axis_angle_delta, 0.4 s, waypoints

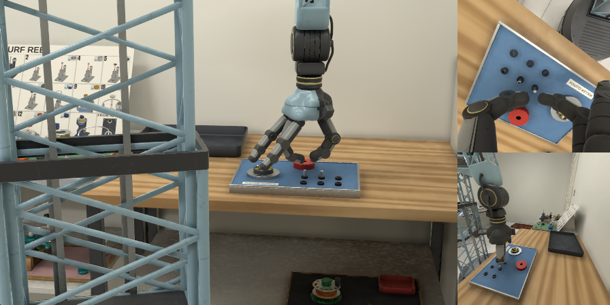R 388 -492 62, 0 1 -100, -16 99 1, 14, tips 0 -20 158, 30 121 160, 0 17 160, -30 124 157. Camera -1277 20 580, 94 -18 -28, -19 -98 -1

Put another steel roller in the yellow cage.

position: -1.0 -3.2 -1.1; rotation: -0.16 -0.11 0.98 0.8; gripper: 1.3; thumb: 0.0 0.1 0.0; index: 0.0 0.5 -0.4; middle: 0.0 0.0 -0.1; ring: 0.0 0.1 0.0
